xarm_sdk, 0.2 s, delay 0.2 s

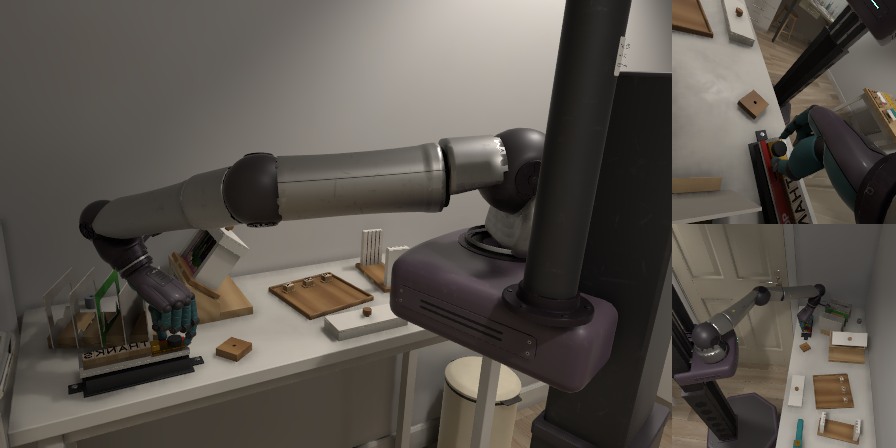R 535 276 64, 0 0 -100, -86 -51 0, 20, tips 14 23 125, 15 71 126, 7 44 69, -10 40 61, -21 39 55. Base. Camera -237 653 533, 67 -68 -29, -70 -71 4
arm.set_servo_cartesian([534.5, 275.7, 63.9, 179.9, 0.0, -59.4])
arm.set_gripper_position(179)
arm.move_thumb(14.1, 22.5, 124.5)
arm.move_index(15.0, 71.2, 125.8)
arm.move_middle(6.7, 44.3, 68.8)
arm.move_ring(-9.8, 40.3, 61.4)
arm.move_little(-21.4, 39.1, 55.3)
base.move(0.0, 0.0, 0.0)

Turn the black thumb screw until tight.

arm.set_servo_cartesian([534.1, 275.3, 73.3, 180.5, -0.1, -50.3])
arm.set_gripper_position(170)
arm.move_thumb(14.3, 22.8, 124.5)
arm.move_index(15.0, 70.8, 126.0)
arm.move_middle(5.7, 44.2, 73.7)
arm.move_ring(-9.8, 40.3, 65.4)
arm.move_little(-21.4, 39.5, 59.4)
